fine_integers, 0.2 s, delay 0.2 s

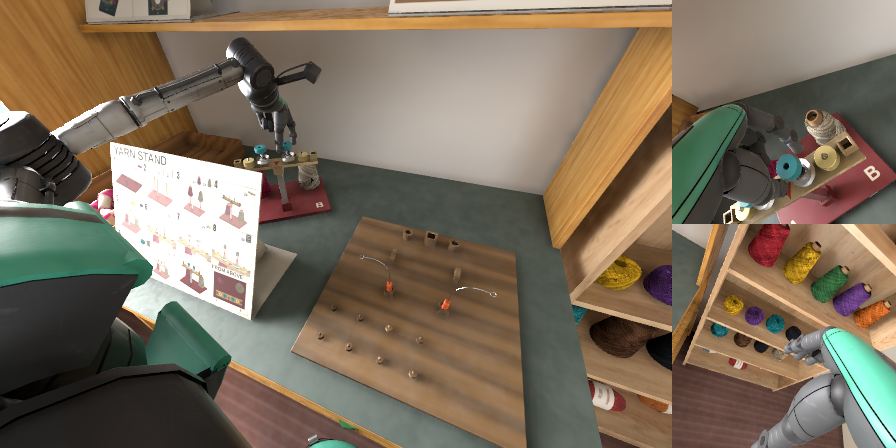R 352 -371 435, 0 0 -100, 100 0 0, 96, tips 15 -12 123, 21 106 124, 4 106 125, -13 107 122, -28 104 102. L 517 538 218, 2 0 -100, -74 -67 -1, 7, tips -2 -32 124, 32 -63 126, 7 -45 70, -10 -42 61, -22 -41 56. Base. Head 37 38. Camera 111 53 510, 56 48 -68, 60 -79 -6
35239,-37066,43547,-22202,-22165,-41,9600,1493,-1209,12304,2111,10569,12422,396,10635,12531,-1254,10673,12161,-2814,10438,10221,51692,53795,21769,-28715,12656,-270,703,-188,-3186,12400,3188,-6297,12564,654,-4481,7017,-992,-4247,6127,-2168,-4102,5575,0,0,0,6528,6683

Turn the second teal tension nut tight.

35218,-37091,43550,-22205,-22165,-40,9600,1492,-1200,12307,2112,10562,12425,393,10631,12533,-1256,10666,12164,-2815,10434,10224,51685,53779,21799,-28711,12657,-278,1505,1686,-2871,12367,1480,-6631,12525,651,-4481,7027,-994,-4243,6129,-2100,-4110,5501,2,5,-5,6526,6683
